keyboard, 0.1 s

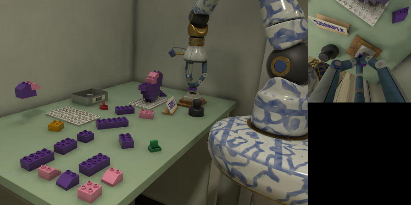R 165 234 1031, 0 100 0, 50 0 87, 2, tips 0 -7 145, 8 4 146, -10 5 145. Base. Camera 323, 2 30 95, 100 -5 0

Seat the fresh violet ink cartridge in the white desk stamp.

> d1 f1 w2 z11 middle 0 1 -1
